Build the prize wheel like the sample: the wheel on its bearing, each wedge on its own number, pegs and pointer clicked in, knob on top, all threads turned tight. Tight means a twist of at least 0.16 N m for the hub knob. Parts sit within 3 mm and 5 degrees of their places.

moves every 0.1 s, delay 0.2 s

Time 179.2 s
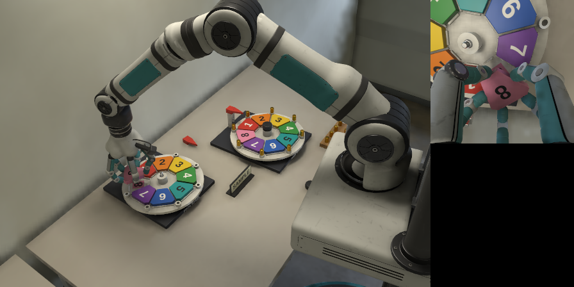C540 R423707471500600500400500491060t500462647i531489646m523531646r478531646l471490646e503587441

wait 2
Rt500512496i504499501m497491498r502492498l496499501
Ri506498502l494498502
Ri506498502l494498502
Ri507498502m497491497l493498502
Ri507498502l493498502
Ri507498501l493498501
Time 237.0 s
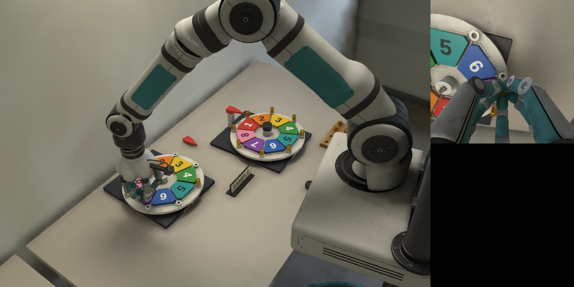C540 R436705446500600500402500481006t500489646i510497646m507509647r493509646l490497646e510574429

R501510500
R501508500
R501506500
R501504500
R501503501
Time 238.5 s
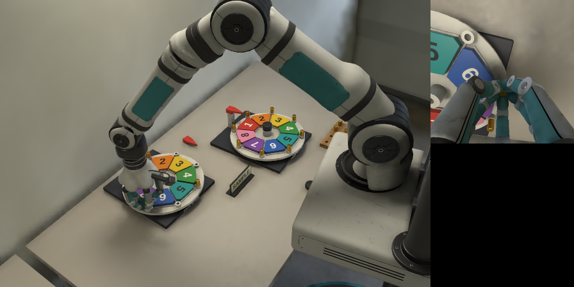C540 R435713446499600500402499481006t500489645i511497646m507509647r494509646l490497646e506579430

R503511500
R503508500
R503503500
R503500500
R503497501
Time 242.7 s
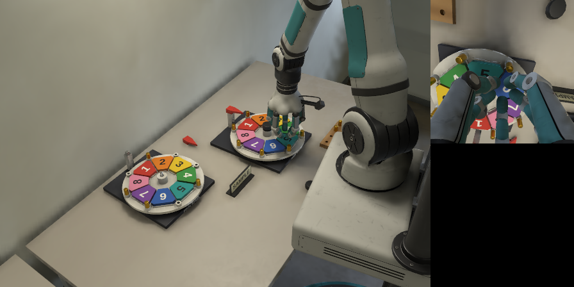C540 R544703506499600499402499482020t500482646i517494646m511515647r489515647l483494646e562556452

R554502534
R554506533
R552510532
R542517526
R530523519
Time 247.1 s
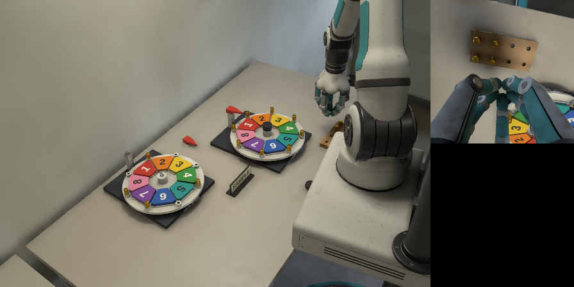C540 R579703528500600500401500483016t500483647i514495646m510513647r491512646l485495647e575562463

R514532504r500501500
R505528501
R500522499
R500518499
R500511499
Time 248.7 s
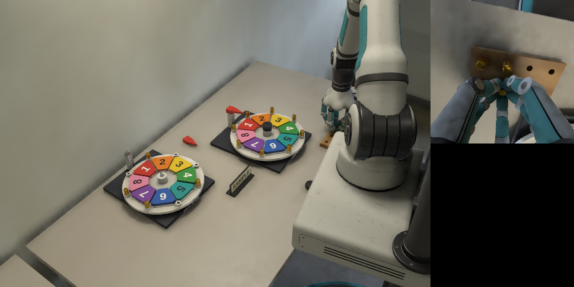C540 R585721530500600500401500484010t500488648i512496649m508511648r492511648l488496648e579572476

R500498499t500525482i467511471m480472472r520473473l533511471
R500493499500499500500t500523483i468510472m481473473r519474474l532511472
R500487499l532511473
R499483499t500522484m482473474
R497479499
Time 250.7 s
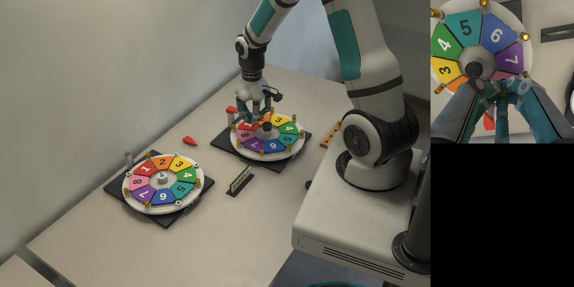C540 R507697513501600501402500521006t500490645i510497646m506510646r493509645l489497646e545561453

R437500484500511501500i468508473m482472474r520475475l531512473
R438501484500510501500
R439503484500509501500
R441508485500507501500
R447512487500505501500
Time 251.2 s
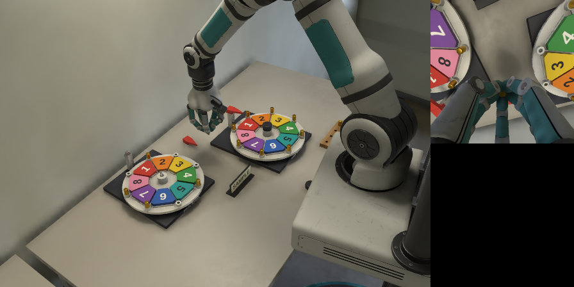C540 R472697505501600500408501540006t500490645i510497646m506510646r493509645l489497646e528569453

R464514491
R483514495
R495508499
R500502500
hold
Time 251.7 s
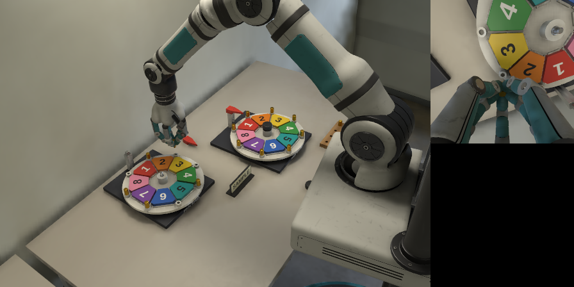C540 R451704500501600500411500545006t500490645i510497646m506510646r493509645l489497646e517579454

hold
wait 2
R501499501
R502499502
R502499501
hold
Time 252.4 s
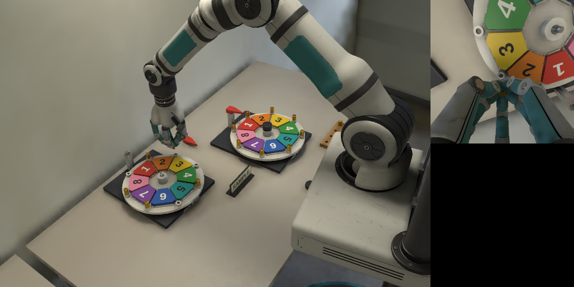C540 R451704500500600500411500545006t500490645i510497646m506510646r493509645l489497646e517579454

hold
R502505499
R502511499
R502511499
R502508499
R502506499
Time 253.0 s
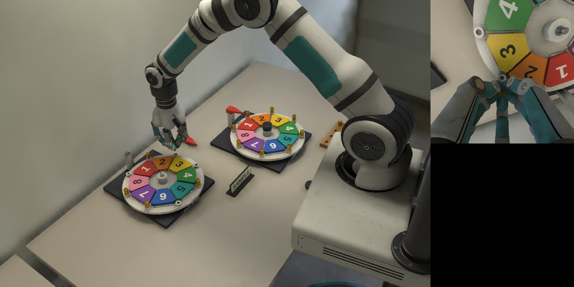C540 R452708500500600500411500545006t500490645i510497646m506510646r493509645l489497646e516580455

R501504500
R501503501
R501502501
R501502500
hold
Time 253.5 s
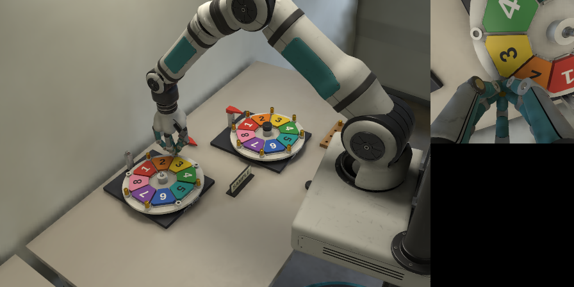C540 R452711500500600500411500545006t500490645i510497646m506510646r493509645l489497646e515581455

hold
hold
R502504500
R502508501
R502511501
R502512501
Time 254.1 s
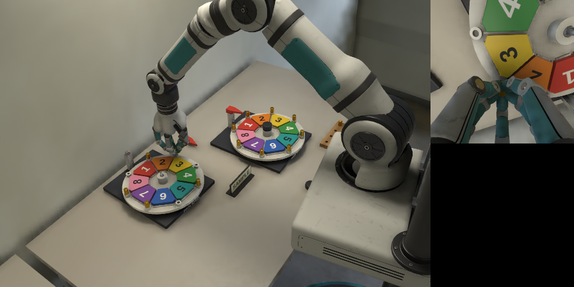C540 R452712500500600500411500545006t500490645i510497646m506510646r493509645l489497646e515582456

R502512500
R502511500i468510473m481473474r519474475l532510474
hold
hold
R503507500
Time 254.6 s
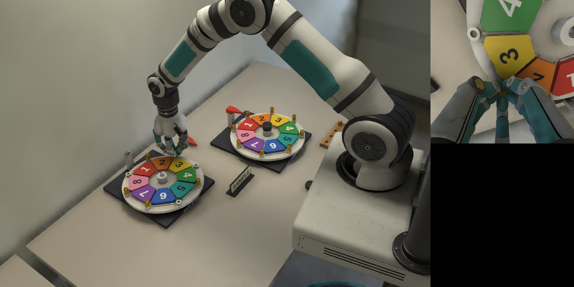C540 R451714500499600500411499545006t500490645i510497646m506509646r493509645l490497646e514583456

R503503500
R502499500
R502496500
R502496500
hold
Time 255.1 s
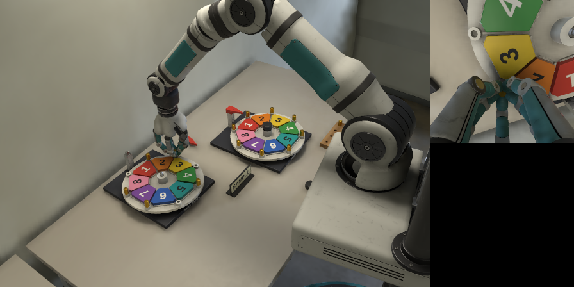C540 R452713500500600500411500545006t500490645i510497646m506509646r493509645l489497646e514583456

hold
hold
Rt500517488i475508481m485479481r515480482l525508481
R501499500500501500500t500506497i491503495m494492495r506492495l509503495
Rt500499500i501500500m500500501r500501500l499500500
Rm500501500
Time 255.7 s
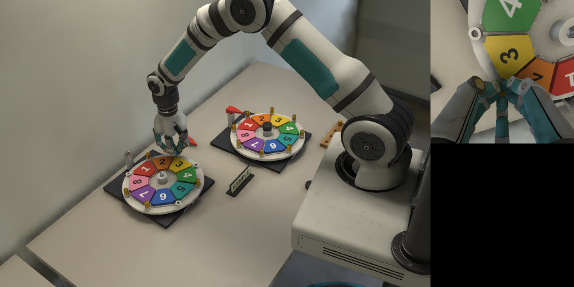C540 R452712500500600500411500545007t500489646i511497646m506510646r493510646l489496646e514582456

Rt500500499m500500499r500500499
Rt500500499i500500499m500500499r500500499l500500499
Rt500498499i502499499m501502499r499502499l498499499
R501498500t500496499i504499499m502503499r498503499l496499499
R501492500m503504500r498503500
R501486500t500498500i503499500m502502500
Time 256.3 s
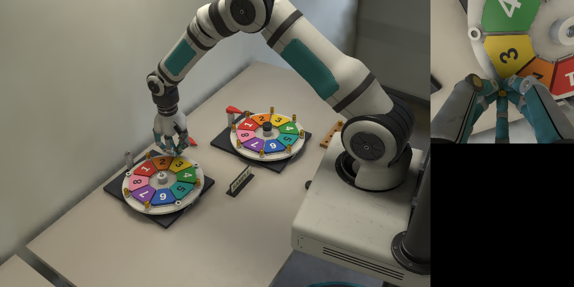C540 R452712500500600500411500546014t500485645i514496646m508513646r491512645l486495646e514582456

R502485500500499500500t500499501i502499501m501501501r499501501l498499501
R505485501t500499502
R519481504t500499501m501500501
R535478507500499500500
R550482510500496500500t500499500r500500501
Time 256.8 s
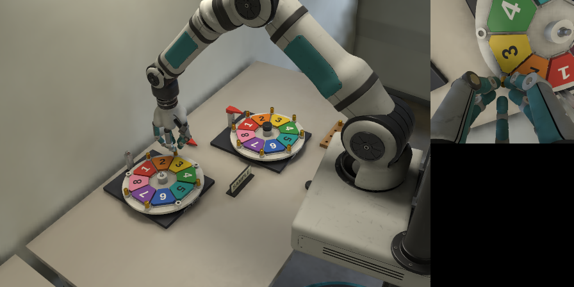C540 R455704501500600500411500545020t500482646i517495647m510515647r489515646l483494646e519576454

R559490512500493500500
R562496513500491500500
R562499513500489499500
R562501513500488499500
R562501513500488500500
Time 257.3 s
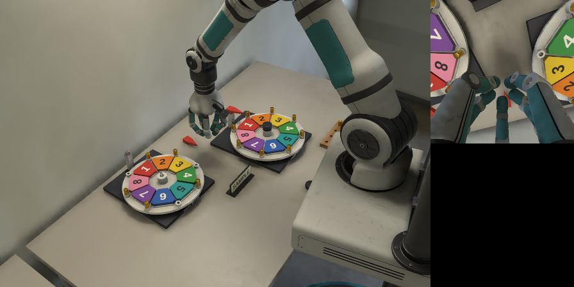C540 R486699506499600500405499532021t500482646i517495647m511515647r489515647l483494646e536565453

R562501512500488500500
R563502512500488499500
R563502513500488499500
R562501513500488499500
R562501512500488499500
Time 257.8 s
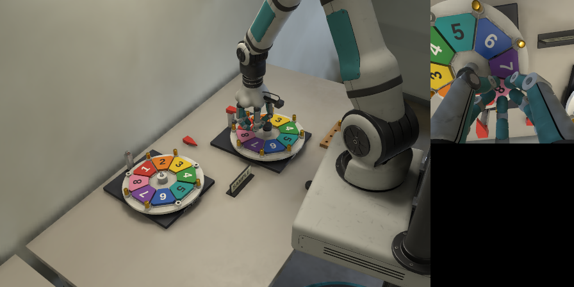C540 R521700512499600500400499509021t500482646i517495647m511515647r489515647l483494646e552559454

R562502513501488499500
R563502513501488499500
R563502513500488499500
R562502513500488499500
R562504513500488499500
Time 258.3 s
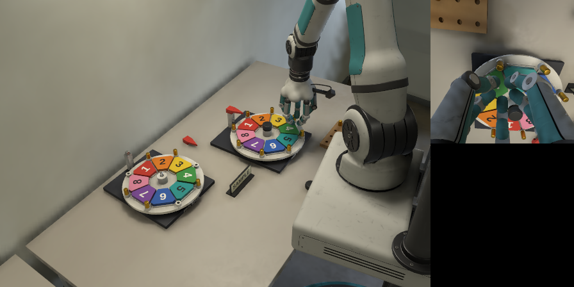C540 R556702518499600500401499486021t500482646i517495647m511515647r489515647l483494646e566558457

R561507513500490499500
R559511512501492499500
R548518510501495499500
R535525508500497499500
R518526505
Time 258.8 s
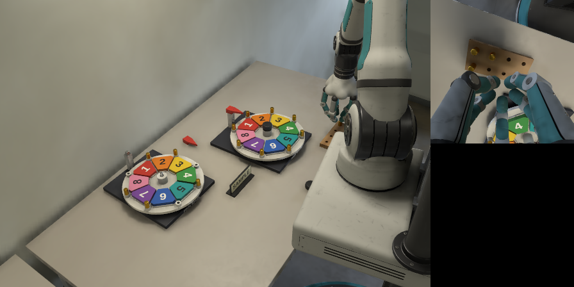C540 R588707523499600500405499470021t500482646i517495647m511515647r489515647l483494646e579563464

R505524501
R499520500
R499516500
R499509499
hold
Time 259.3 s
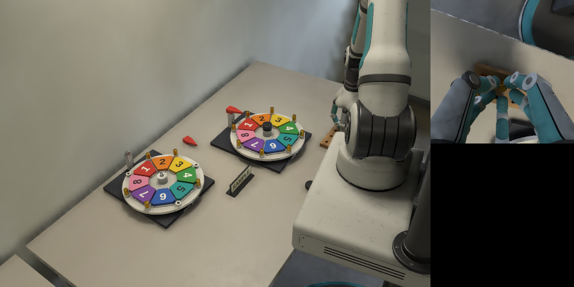C540 R592720525500600500405500468021t500482646i517495647m511515647r489515647l483494646e583570473

hold
hold
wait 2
R499499499
R499499498
hold
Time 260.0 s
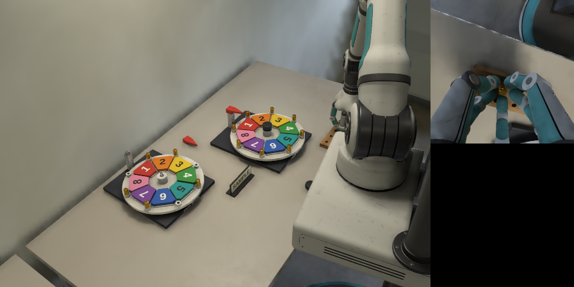C540 R592721524500600500405500469021t500482646i517495647m511515647r489515647l483494646e583570473

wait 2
R500500500t500503500i497501500m497497500r502497500l503501500
Rt500505500i495501500m496496500r503495500l504501500
R500499499500501500500m496495500r503495500l505502500
Rt500505500i495501500m496495499r504495499l505502500
Rt500505500i495502500m497495499r504495499l505502500
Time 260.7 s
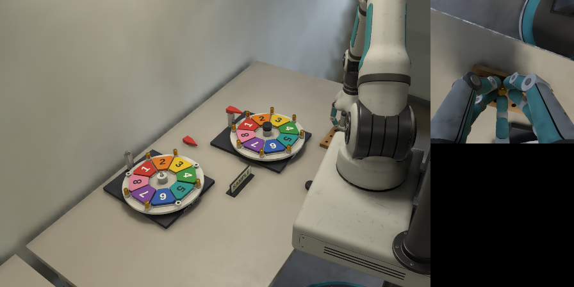C540 R592721524500600500405500469014t500485647i514495647m509512647r491512647l485495647e583570473

Rt500501499i499501499m499498499r502498499l502501499
Rt500509494i486505491m491487491r509488491l513504491
Rt500518487i474508480m484477479r516478479l525508480
Rt500524483i467511472m479471471r521472471l532510473
R500498500m480472472r520473473
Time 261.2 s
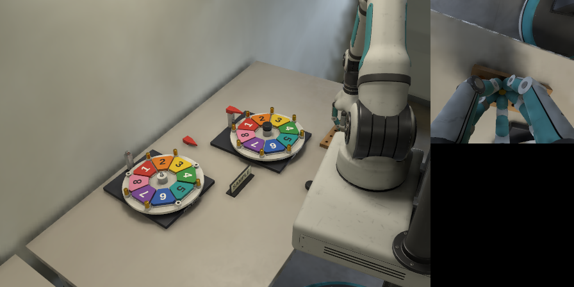C540 R592721524500600500405500469008t500488646i512496647m507509647r493509647l489496646e583570473

R500493500i468510473m480473473r519474474l530510475
R500488499501499500500
R500485499
R497483498
R487474495
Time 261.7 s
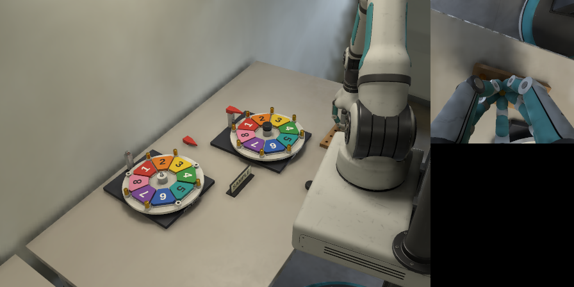C540 R592717524500600500405500469006t500488646i511497646m506509646r494508646l490497645e582568470

R475467491500501500500
R460469486500504500500
R449477482499506500500
R444485480499508500500
R443491480500510500500
